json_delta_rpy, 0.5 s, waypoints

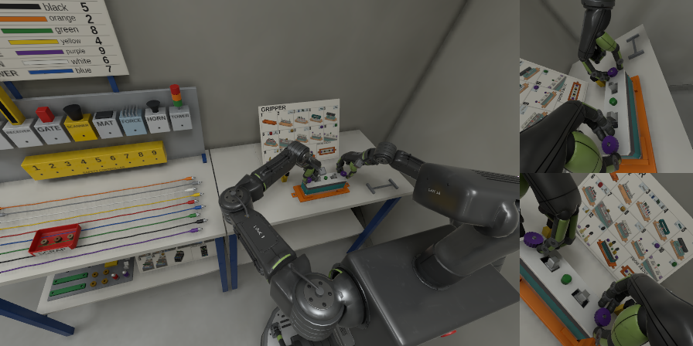R 520 -217 96, -1 -2 -100, 97 23 -1, 27, tips 14 25 125, 25 68 126, 6 67 125, -9 40 59, -22 40 54. L 522 -45 96, -1 0 -100, -41 91 1, 25, tips 17 -25 124, 24 -65 125, 5 -66 125, -10 -41 58, -22 -40 53. Base. Camera -38 390 815, 65 -24 -72, -28 -96 7

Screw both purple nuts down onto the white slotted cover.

{"right": {"position": {"x": 0.7, "y": 0.1, "z": -0.4}, "rotation": {"roll": 0.9, "pitch": 0.6, "yaw": 51.5}, "thumb": {"thumb_x": 0.1, "thumb_y": 0.7, "thumb_z": -0.1}, "index": {"index_x": -1.0, "index_y": 0.0, "index_z": 0.0}, "middle": {"middle_x": 0.0, "middle_y": 0.1, "middle_z": 0.0}, "ring": {"ring_x": -1.0, "ring_y": 1.1, "ring_z": 5.9}, "little": {"little_x": 0.9, "little_y": -1.1, "little_z": 5.5}}, "left": {"position": {"x": 0.3, "y": -0.4, "z": 0.4}, "rotation": {"roll": 0.2, "pitch": 0.2, "yaw": 51.3}, "grip": 0.27, "thumb": {"thumb_x": -0.2, "thumb_y": -0.1, "thumb_z": 0.0}, "index": {"index_x": 0.0, "index_y": -3.0, "index_z": 0.0}, "middle": {"middle_x": 1.0, "middle_y": -1.0, "middle_z": 0.0}, "ring": {"ring_x": 0.0, "ring_y": 0.0, "ring_z": 2.9}, "little": {"little_x": 1.1, "little_y": 1.0, "little_z": 3.2}}, "base": {"forward": -0.1, "left": 0.0, "turn_left": 0.0}}
